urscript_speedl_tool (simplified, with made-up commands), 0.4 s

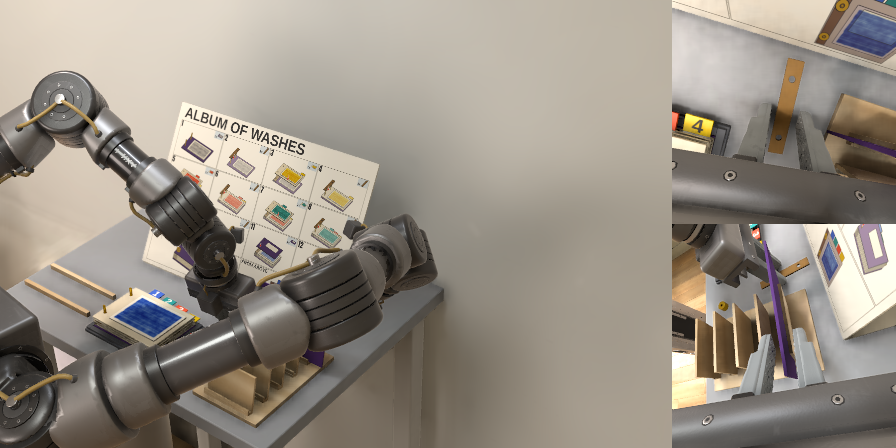R -51 1040 1344, -67 68 29, 58 25 77, 20. L -189 1120 1418, 13 97 20, 85 0 -53, 26. Camera 1136, -1 54 84, 100 2 0

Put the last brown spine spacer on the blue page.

right: speedl(in_tool([-0.007, -0.001, 0.009, 0.00, 0.00, 0.00]), a=5)
right: rq_move(209)
left: speedl(in_tool([-0.001, 0.000, 0.004, 0.00, 0.00, 0.00]), a=5)
left: rq_move(194)
